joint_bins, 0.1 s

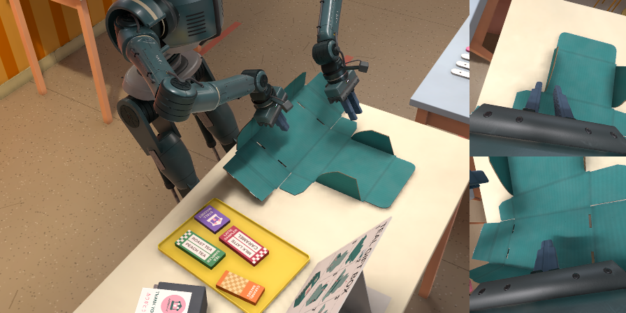R joints 89 36 -113 120 -122 49 -85, 407 -40 90, 28 36 -89, 9 -93 -35, 0. L joints 98 23 -120 95 60 -58 86, 565 103 106, 52 4 -86, 0 -100 -5, 24. Torso joints 377. Base. Camera 1030 -1201 1179, -42 61 -68, 84 55 -3

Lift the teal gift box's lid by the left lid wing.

120 119 127 122 117 132 136 0 128 128 128 128 128 128 128 55 128 128 128 128
